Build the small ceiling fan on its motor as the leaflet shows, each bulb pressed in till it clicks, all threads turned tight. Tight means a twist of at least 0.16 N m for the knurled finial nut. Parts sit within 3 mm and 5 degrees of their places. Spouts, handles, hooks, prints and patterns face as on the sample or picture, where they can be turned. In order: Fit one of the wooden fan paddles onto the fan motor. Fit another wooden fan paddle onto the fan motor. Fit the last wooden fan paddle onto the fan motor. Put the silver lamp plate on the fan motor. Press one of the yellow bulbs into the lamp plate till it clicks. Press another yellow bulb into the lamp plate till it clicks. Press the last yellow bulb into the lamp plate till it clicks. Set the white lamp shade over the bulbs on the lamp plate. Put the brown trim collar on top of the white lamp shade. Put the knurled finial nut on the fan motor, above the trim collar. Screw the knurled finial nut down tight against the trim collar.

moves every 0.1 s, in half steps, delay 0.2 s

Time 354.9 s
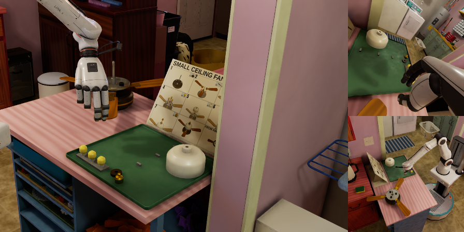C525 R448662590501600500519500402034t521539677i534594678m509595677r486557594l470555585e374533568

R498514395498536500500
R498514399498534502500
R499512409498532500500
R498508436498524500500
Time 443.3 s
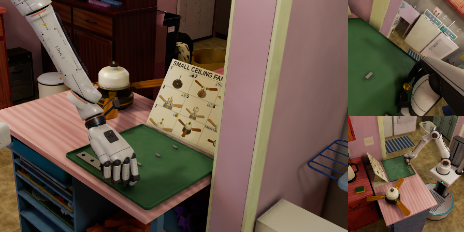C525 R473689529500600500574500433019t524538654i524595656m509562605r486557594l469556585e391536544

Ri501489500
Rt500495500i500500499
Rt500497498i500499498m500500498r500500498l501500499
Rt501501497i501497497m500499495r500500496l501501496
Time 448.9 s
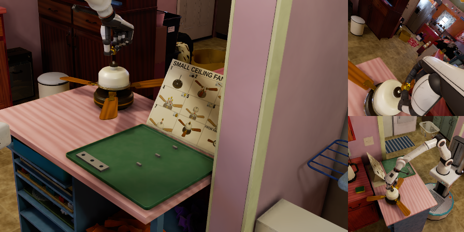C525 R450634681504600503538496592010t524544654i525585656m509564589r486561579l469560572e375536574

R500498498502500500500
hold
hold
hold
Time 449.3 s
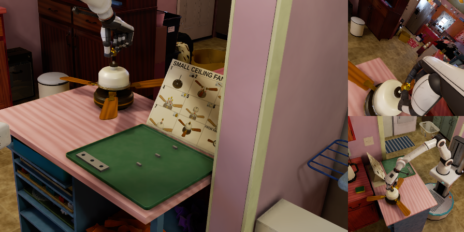C525 R451635681503600504538495592010t524544654i525585656m509564589r486561579l469560572e375536574

hold
hold
R498498496
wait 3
R500508500
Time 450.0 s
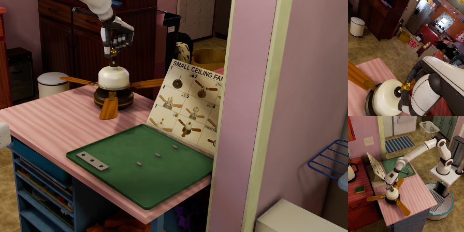C525 R451635681503600504538495592010t524544654i525585656m509564589r486561579l469560572e375535574

R500518500
R500526498t501505499
R500524498
R500518498
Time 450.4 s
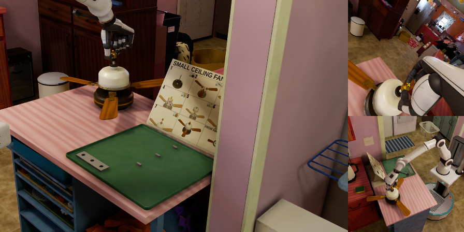C525 R451639681503600504538495592010t524544654i525585656m509564589r486561579l469560572e376536575

R498512498
R498506498
hold
hold
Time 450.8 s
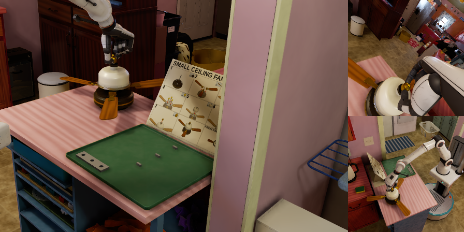C525 R451642681503600504538495592010t525544654i525585656m509564589r486561579l469560572e376537576

hold
R498498498498516502500
R498500496498532504500
R496498496498536504500
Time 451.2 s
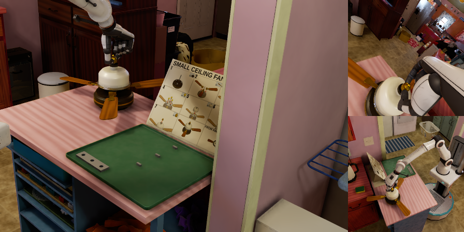C525 R451642681503600503542496590010t525544654i525586656m509564589r486561579l469560572e376537576

R496498498498536502500
R496498498498534500500
R496498498498534500500
R496498498496536500500
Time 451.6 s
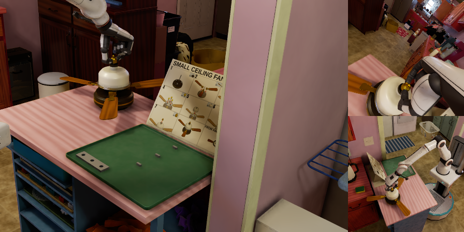C525 R451642681501600502563498578009t525544654i525586656m509564589r486561579l469560572e374536577

R496498498496538500500
R496498498498542500500
R496498498498548500500
R498498498498550498500
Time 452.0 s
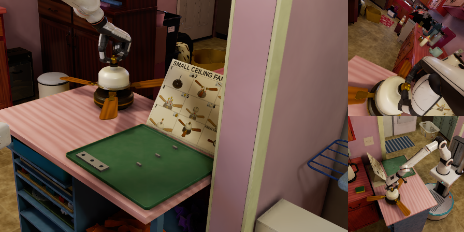C525 R451642680500600501584500554010t524544654i525586656m509564589r486561579l469560572e371537579

R496498498498558498500
R496498498498574498500
R496498498498586500500
R496498500498586500500
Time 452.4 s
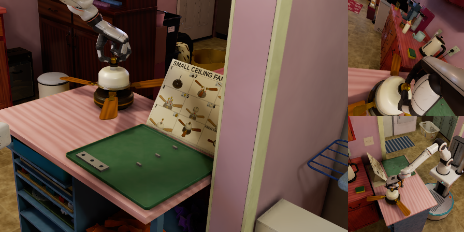C525 R450642680500600501598500519010t525544655i525585656m509564589r486561579l469560572e370539584

R496498500498584500500
R496498500496578500500
R498498500496572500500
R498498500498566502500
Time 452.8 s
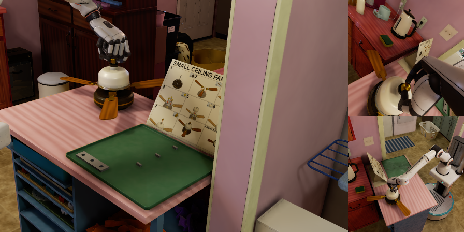C525 R450642680501600501586500449010t524543655i525585656m509564589r486561579l469560572e373553601

R498498500500554502500
R498498500500542502500
R498498498498524502500
hold
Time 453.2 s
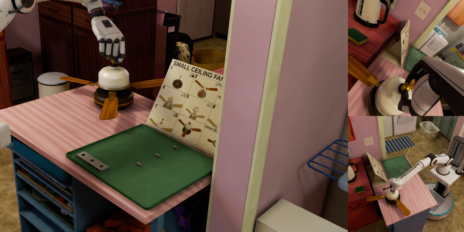C525 R449642680501600501558500419010t524544655i525585656m509564589r486561579l469560572e379570611

hold
hold
Rt501503499i500497499
Rt500501500i500499500
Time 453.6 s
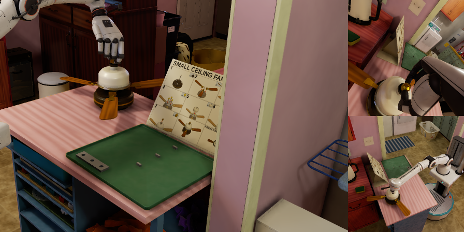C525 R449642680501600500555500416010t524544655i525585656m509564589r486561579l469560572e379573612

R500498498500498500500t500499500i500501500
R500498498500496500500t500498500i500502500
R500496498500486500500t500498500i500502500
R500494498500470500500t500497500i500502500
R500494496500454500500t500496500i499505500m500499505r500498503l500499502
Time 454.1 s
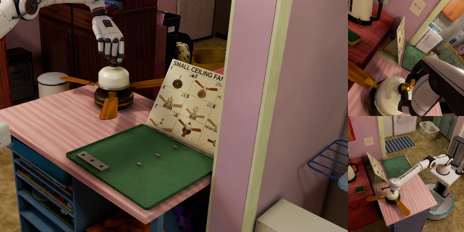C525 R449642680501600500556499417012t524542655i525587657m509564589r486561579l469560572e379572612

R500496496502440500500t500499500i499505500m500499508r500497509l501497507
R498498496502432498500m500499508r500499507l500498505
R498496498502424498500m500500508r500499504l501498507
R500496498502420500500m500499507r500500503l501499506
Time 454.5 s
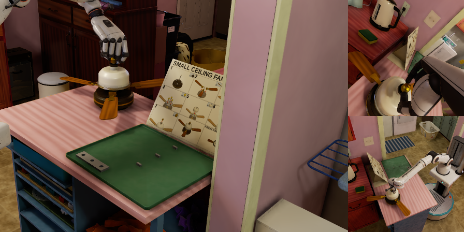C525 R450642680500600499584500446017t524539655i524592657m509563595r486558585l469557577e373554601

R502496496502416500500m500499506l501498504
R500496496502416500500m499500503r500500503l501500502
R500496498504416500500m499500502r500500503l501500502
R500498498504430500500r500500503
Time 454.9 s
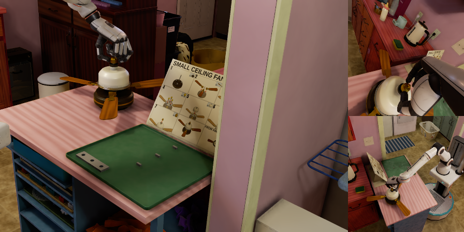C525 R450642680500600499600500504016t524540655i524593657m509562604r486558589l469555583e370541587

R502496498504448500500r500500503
R500496500504458500500m500500501
R500498498502458500500
R502498496502458500500
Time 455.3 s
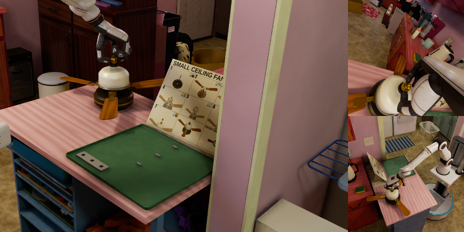C525 R450642681500600499586500551017t524540655i524593657m508562605r486558593l470556585e371537580

R502496498502460500500
R500496498502462500500
R500498498502462500500
R500498498502462502500
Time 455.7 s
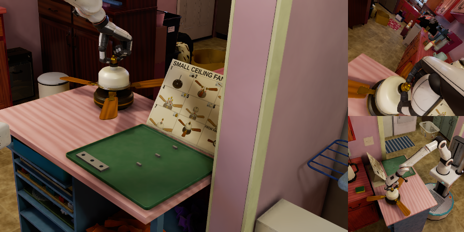C525 R450642680501600499567500575016t524540655i524593657m509562605r486558593l470556585e373536577

R502498500502462502500
R500498500502460502500
R500500500502456502500
R500496500502452502500
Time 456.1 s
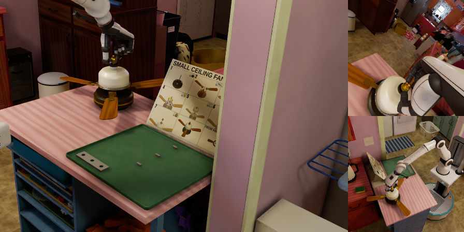C525 R451642680501600499542500591016t524540655i524593657m509562605r486558593l470556585e377538577

R500498500502450502500
R498498500502448502500
R498500500502436502500
R498498500500424502500
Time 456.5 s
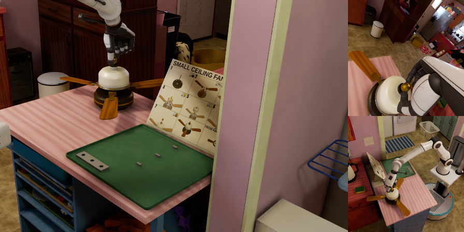C525 R451642681502600499512501599016t524540655i524593657m509562605r486558593l470556585e382541579

R500500500500424504500
R498500500500428504500
R498500500500432504500
R496498500498440502500t501505500i501495500
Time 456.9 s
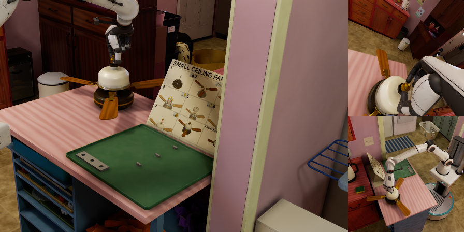C525 R451642681502600500454501589016t524540655i524594657m509562605r486558593l470556585e395556587

R496500498498452502500
R496500498498468504500t500504500i500495500
R498502498498486504500t500502500i500496500
R496502498498504502500t500499499i500498499m500500499l500500499
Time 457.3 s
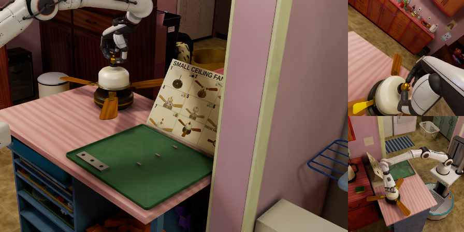C525 R450642681502600501424501565011t525543655i525590657m509562605r486558593l470556585e401569594

R496500498500522500500t500501498i501496498m500500496r500500497l500500497
R498498496500536500500t500503498i501495497m500500495r500500496l501500496
R500496496500552500500m500500495r500500496
R500496496502562500500t501505498i501494498m500500495r500500496l501501496
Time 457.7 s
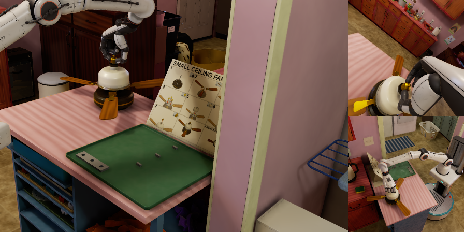C525 R450643681501600499427501569010t524544654i525588656m509562603r486558592l470556583e400566592

R500496496502568498500t501505499m500500496r500500496
R500496496502574498500m500500496r500501496l501501497
R500496496502580496500m500500496r500501496l500501497
R500496496502572496500m500500496r499501496l500501497
